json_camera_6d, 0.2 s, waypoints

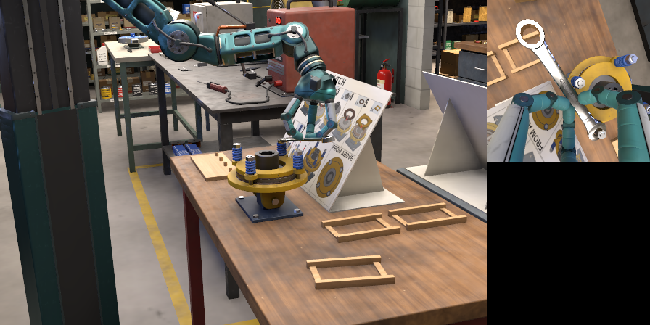R 145 -47 1390, -13 99 1, -80 -11 59, 9, tips 0 -8 135, 21 12 137, -6 3 136. Base. Camera 529, -4 -96 -29
{"arm": {"position": [0.145, -0.047, 1.390], "rotation": [-0.589, -0.068, -0.805, -0.798, -0.107, 0.593], "gripper": 0.009, "thumb": [0.000, -0.008, 0.135], "index": [0.021, 0.012, 0.137], "middle": [-0.006, 0.003, 0.136]}, "base": [0.000, 0.000, 0.000]}

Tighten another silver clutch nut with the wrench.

{"arm": {"position": [0.145, -0.047, 1.393], "rotation": [-0.580, -0.054, -0.813, -0.807, -0.100, 0.583], "gripper": 0.000, "thumb": [0.000, -0.005, 0.134], "index": [0.016, 0.009, 0.134], "middle": [0.000, 0.001, 0.132]}, "base": [0.000, 0.000, 0.000]}
